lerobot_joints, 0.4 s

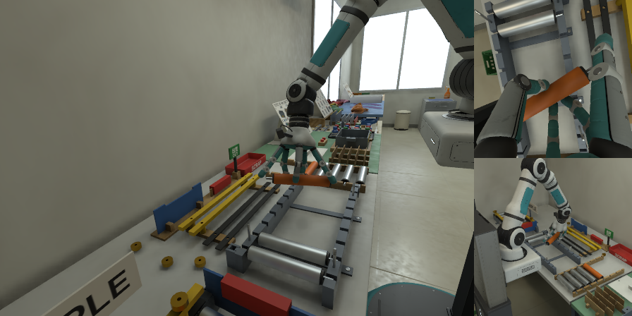R joints -19 28 118 40 36 52, 488 246 134, -4 38 -92, 39 -84 -37, 30, tips 0 -24 146, 98 -32 141, 12 19 145, -13 19 146, -100 -33 140. Torso joints 717. Base. Camera 294 873 421, 50 -81 -31, -86 -50 -8
{"j1.pos": -18.7, "j2.pos": 27.7, "j3.pos": 117.7, "j4.pos": 39.9, "j5.pos": 36.0, "j6.pos": 52.2, "grip.pos": 19, "thumb_x.pos": 0.0, "thumb_y.pos": -23.8, "thumb_z.pos": 145.9, "index_x.pos": 97.8, "index_y.pos": -31.7, "index_z.pos": 141.5, "middle_x.pos": 12.1, "middle_y.pos": 18.5, "middle_z.pos": 145.4, "ring_x.pos": -12.6, "ring_y.pos": 18.5, "ring_z.pos": 146.0, "little_x.pos": -100.3, "little_y.pos": -32.8, "little_z.pos": 139.7, "t1.pos": 716.6, "forward.pos": 0.0, "left.pos": 0.0, "turn_left.pos": 0.0}

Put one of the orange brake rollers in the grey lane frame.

{"j1.pos": -30.0, "j2.pos": 27.8, "j3.pos": 119.9, "j4.pos": 58.3, "j5.pos": 26.8, "j6.pos": 63.9, "grip.pos": 9, "thumb_x.pos": 0.0, "thumb_y.pos": -11.8, "thumb_z.pos": 139.9, "index_x.pos": 99.7, "index_y.pos": -32.5, "index_z.pos": 139.4, "middle_x.pos": 13.4, "middle_y.pos": 9.2, "middle_z.pos": 142.4, "ring_x.pos": -13.6, "ring_y.pos": 8.4, "ring_z.pos": 140.9, "little_x.pos": -100.7, "little_y.pos": -32.9, "little_z.pos": 139.6, "t1.pos": 716.6, "forward.pos": -0.1, "left.pos": -0.1, "turn_left.pos": 0.0}
